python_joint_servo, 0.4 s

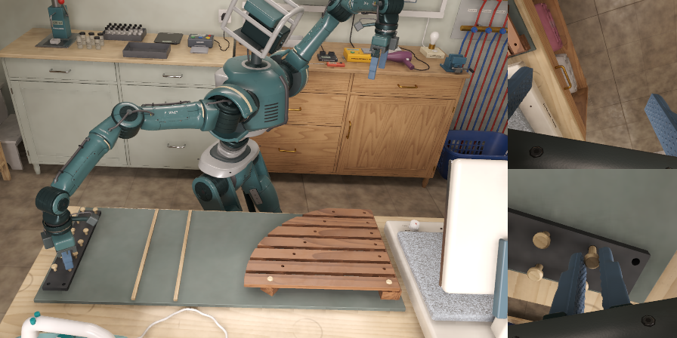R joints 74 128 -114 52 123 -69 34, -112 -769 57, 0 0 -100, 87 -49 0, 15. L joints 152 19 -122 75 -35 102 -135, 414 117 451, 1 0 -100, 0 100 0, 110. Torso joints 408. Base. Camera 708 -1306 952, -38 75 -55, 87 48 5
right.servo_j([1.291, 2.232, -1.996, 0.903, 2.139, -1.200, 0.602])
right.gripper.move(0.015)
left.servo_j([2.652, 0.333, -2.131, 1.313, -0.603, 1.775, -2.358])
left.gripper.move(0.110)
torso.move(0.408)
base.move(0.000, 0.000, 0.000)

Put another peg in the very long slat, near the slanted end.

right.servo_j([1.151, 2.304, -1.835, 1.046, 2.129, -1.241, 0.630])
right.gripper.move(0.000)
